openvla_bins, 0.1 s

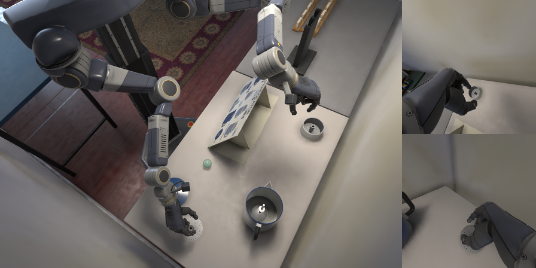R -25 329 908, 61 44 67, -15 88 -44, 20, tips 15 23 124, 15 71 126, 6 43 74, -9 40 66, -21 39 59. L 324 -76 799, 16 56 81, -98 19 7, 18, tips 15 -23 125, 15 -70 125, 6 -43 74, -10 -40 66, -22 -39 60. Base. Camera 1028, -11 -46 -88

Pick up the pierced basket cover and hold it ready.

123 134 137 129 131 133 51 128 128 128 128 128 128 128 128 128 128 128 128 128 128 128 138 133 143 125 122 115 51 128 128 128 128 128 128 128 128 128 128 128 128 128 128 128 128 128 128
